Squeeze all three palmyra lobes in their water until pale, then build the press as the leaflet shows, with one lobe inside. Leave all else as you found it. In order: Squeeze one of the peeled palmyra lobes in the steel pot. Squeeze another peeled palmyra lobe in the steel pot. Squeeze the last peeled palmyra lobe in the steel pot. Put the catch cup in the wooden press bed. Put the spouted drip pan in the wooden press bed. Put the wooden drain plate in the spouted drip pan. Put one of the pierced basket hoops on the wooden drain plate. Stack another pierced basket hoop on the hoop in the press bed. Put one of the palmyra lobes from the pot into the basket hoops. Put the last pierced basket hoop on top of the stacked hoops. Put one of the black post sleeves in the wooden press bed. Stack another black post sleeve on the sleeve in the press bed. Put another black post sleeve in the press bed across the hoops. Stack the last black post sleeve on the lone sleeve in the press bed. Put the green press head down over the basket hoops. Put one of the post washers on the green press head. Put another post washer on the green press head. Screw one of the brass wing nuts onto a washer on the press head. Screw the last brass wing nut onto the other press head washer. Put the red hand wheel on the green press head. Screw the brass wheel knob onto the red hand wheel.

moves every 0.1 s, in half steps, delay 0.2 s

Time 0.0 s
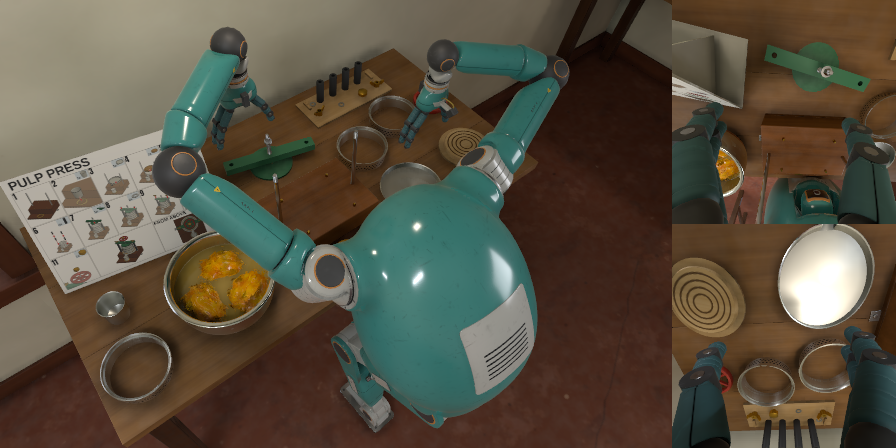C556 R576740483500600500420500440126t500425646i512574647m488574647e647701492 L460718463500600500581500559126t500575645i512426647m488426647e442673391

hold
R500496500 L500496500
R500486500e498496503 L500484500e494504505
R500472500e496486505 L501470498e491500508
R500462500e496476505 L501460498502500501500e492490507
R500452500502500501500e492474507 L501452498e498480506
R500444500e490472507 L500444500e502472507
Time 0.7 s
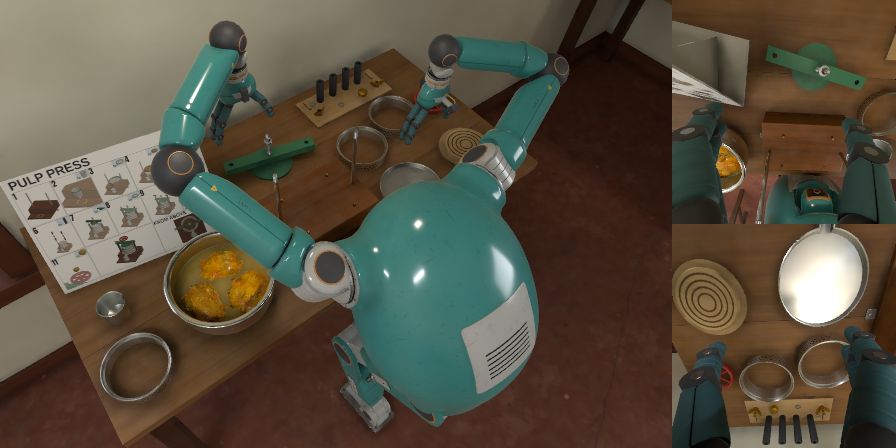C556 R576734483500600500420500440126t500425646i512574647m488574647e646698493 L460712463500600500581500559126t500575645i512426647m488426647e441673392

R501448498e491468506 L500446500e505470506
R501458498e496468502 L500456500e505470504
R500460500e497468500 L500460500e503470502
R500458500e498464499 L500458500e504466501
R500456500e498460499 L501454498502500501500e506462499
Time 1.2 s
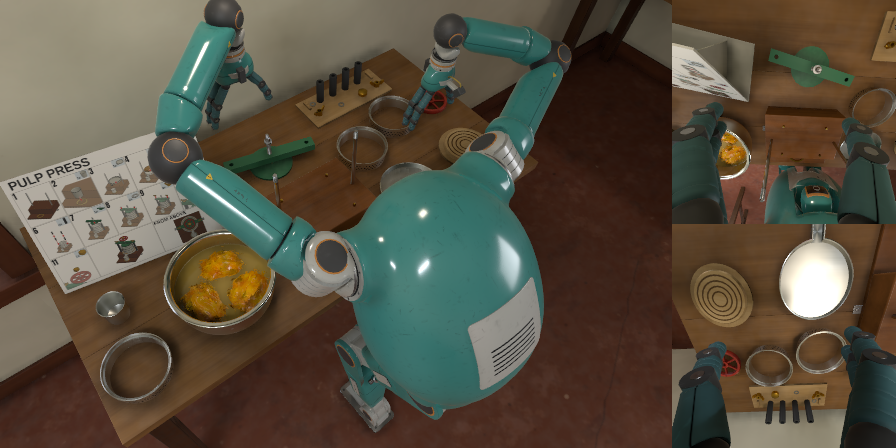C556 R576721483499600501420500440126t500425646i512574647m488574647e645690494 L460699463500600501581500559126t500575645i512426647m488426647e442665394

R500458500e500462497 L501456498e507462498
R500458500e500464497 L500458500e508462499
R500460500e500466497 L500460500e508464499
R500460500502500501500e502462494 L500458500e510462497
R501458498e502460494 L500458500e512460497
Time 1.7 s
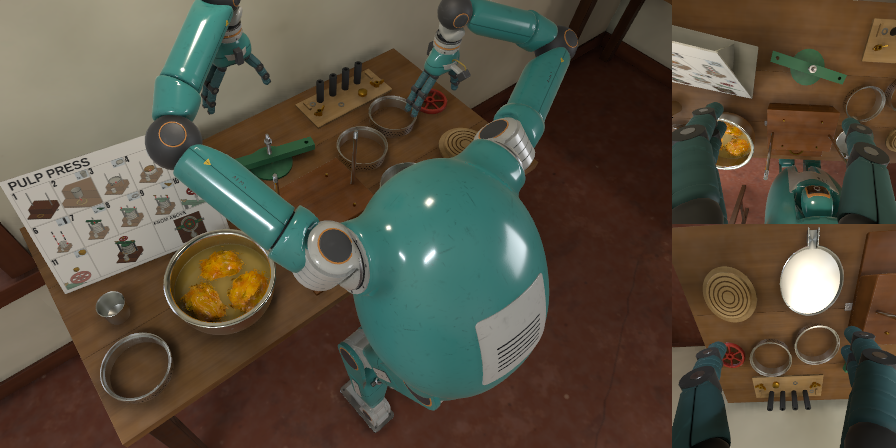C556 R576709483499600501420500440126t500425646i512574647m488574647e644679494 L461686463499600501581500559126t500575645i512426647m488426647e444654393

R500464500500500500500e500464493 L500464500e512462497
R500472500498500499500e500468493 L500474500e514468498
R499480502e503472490 L498484503498500499500e514472498
R499492502498500499500e499486494 L498500503497500498500e509492502
R499504502 L498510503
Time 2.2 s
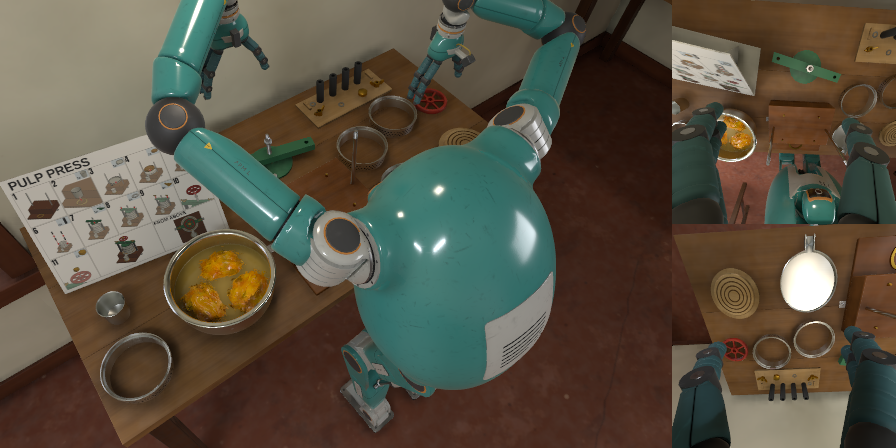C556 R576700483499600501420500440126t500425646i512574647m488574647e645670492 L460677463500600501581500558126t500575645i512426647m488426647e448645393

R499504502498500499500
hold
hold
hold
L500498500 E508500
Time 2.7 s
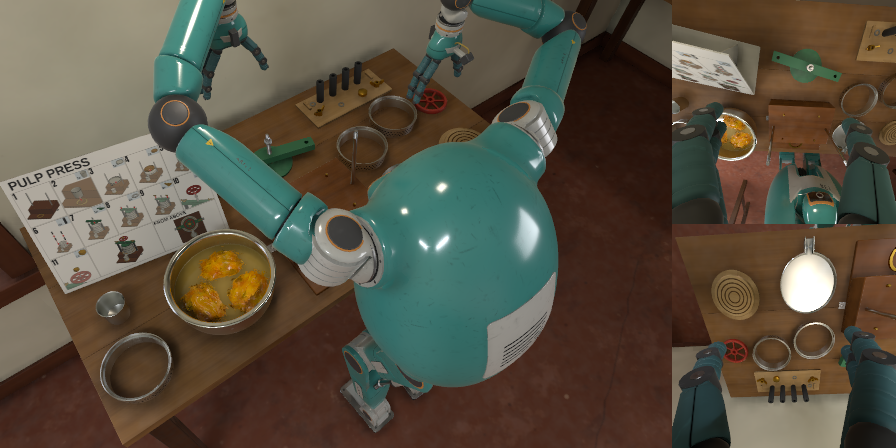C556 R576701483500600499420500440126t500425646i512574647m488574647e644670492 L460679463500600500581500559126t500575645i512426647m488426647e448646393

E531500
E565500
E598500
E620500
E625501
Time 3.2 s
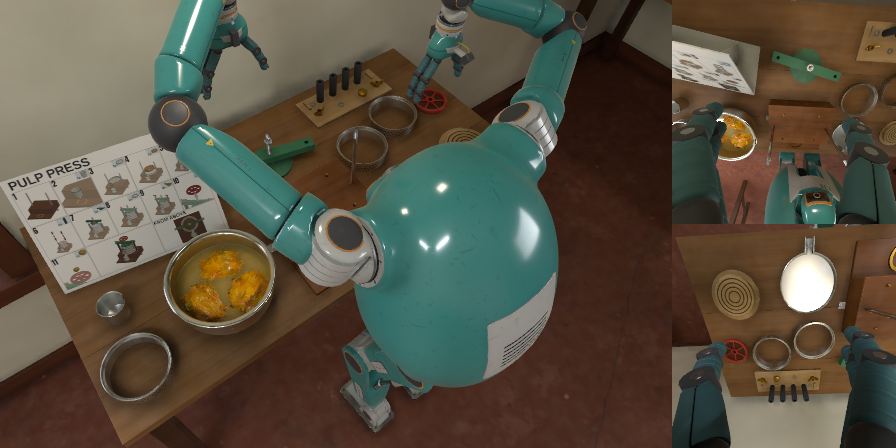C556 R576701483500600500420500440126t500425646i512574647m488574647e644670492 L460679463500600500581500559126t500575645i512426647m488426647e448646393

R500498500 E612501
E584500
hold
hold
hold
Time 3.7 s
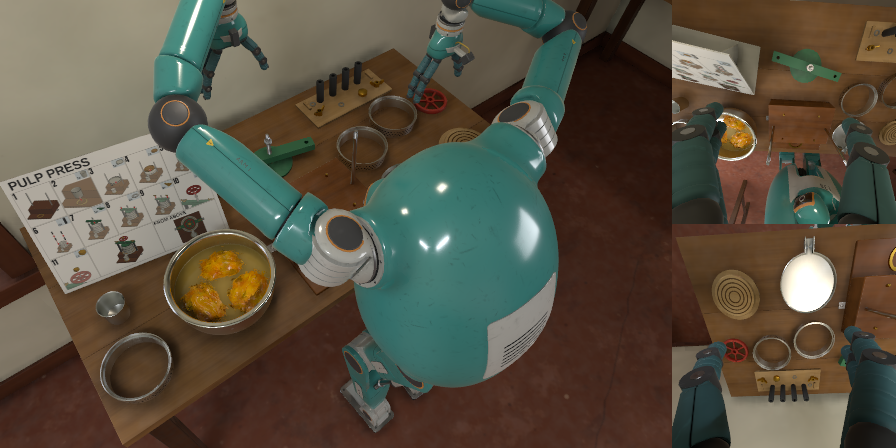C556 R576701483500600500420500440126t500425646i512574647m488574647e644670492 L460679463500600500581500559126t500575645i512426647m488426647e448646393

hold
hold
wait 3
B499503500
B497508500
B495513500
